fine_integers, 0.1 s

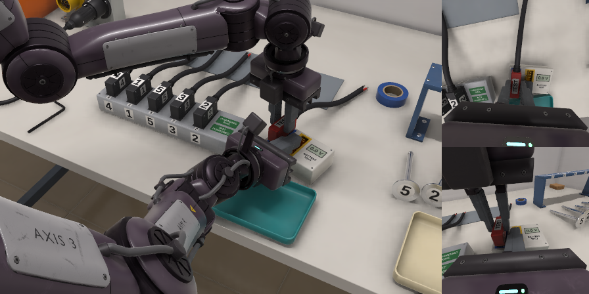R 561 163 52, 87 41 -26, 43 -90 1, 0. L 553 194 77, 6 3 -100, 44 -90 0, 19. Camera 221 -392 666, 25 67 -70, 94 -35 -1
56102,16347,5164,-22552,-5123,-17231,0,55314,19373,7681,-30409,-7102,-1089,1905

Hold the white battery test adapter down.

55540,15653,2470,-23433,-5526,-16547,22,55656,19416,8833,-30424,-7056,-1239,14
